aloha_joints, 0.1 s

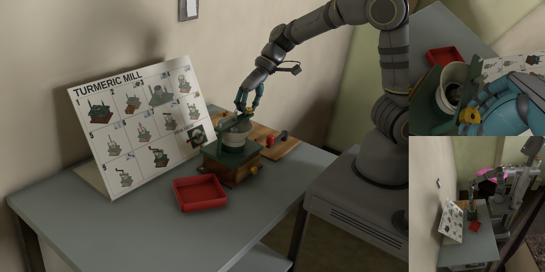R joints -50 14 -58 116 57 63 -110, 429 83 178, 1 0 -100, 29 96 0, 17, tips 13 24 104, 18 55 105, 3 53 105. Torso joints 537. Base. Camera -87 907 640, 55 -67 -50, -76 -65 5
[-0.874, 0.251, -1.011, 2.023, 0.991, 1.096, -1.925, 0.21, 0.013, 0.024, 0.104, 0.018, 0.055, 0.105, 0.003, 0.053, 0.105, 0.537, 0.000, 0.000, 0.000]

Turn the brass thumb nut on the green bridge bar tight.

[-1.061, -0.075, -1.025, 2.243, 0.708, 0.538, -1.251, 0.01, 0.017, 0.055, 0.091, 0.017, 0.034, 0.097, 0.004, 0.044, 0.100, 0.537, 0.000, 0.000, 0.000]
